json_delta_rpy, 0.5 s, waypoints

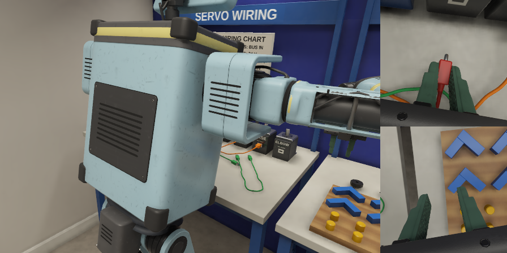R 394 -405 222, 30 5 -95, 14 -99 -1, 36. L 546 415 53, 50 -6 -86, -13 -99 0, 15. Base. Camera -494 -508 566, 73 60 -34, 64 -77 2

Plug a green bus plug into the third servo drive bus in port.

{"right": {"position": {"x": 0.0, "y": 0.1, "z": -0.3}}, "left": {"position": {"x": -68.2, "y": 98.1, "z": 94.3}, "rotation": {"roll": 0.1, "pitch": 0.6, "yaw": 27.5}, "grip": 0.00}}
